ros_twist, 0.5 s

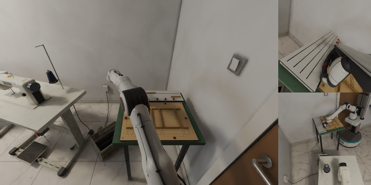R 755 -134 830, 0 0 -100, -22 -98 0, 0, tips 24 52 153, 26 80 155, 9 62 101, -14 57 90, -30 56 81. Base. Head -23 36. Camera 23 122 1473, 74 -32 -59, -39 -92 0

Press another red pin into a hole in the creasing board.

twist: {linear: {x: -0.001, y: 0.000, z: 0.010}, angular: {x: 0.00, y: 0.00, z: 0.00}}
gripper: {position: 0.000}
thumb: {thumb_x: 0.000, thumb_y: 0.000, thumb_z: 0.000}
index: {index_x: 0.000, index_y: 0.000, index_z: 0.000}
middle: {middle_x: 0.000, middle_y: 0.000, middle_z: -0.014}
ring: {ring_x: -0.002, ring_y: 0.002, ring_z: -0.014}
little: {little_x: -0.001, little_y: 0.004, little_z: -0.011}
cmd_vel: {linear: {x: 0.000, y: 0.000}, angular: {z: 0.000}}
head: {pan: 0.00, tilt: 0.00}
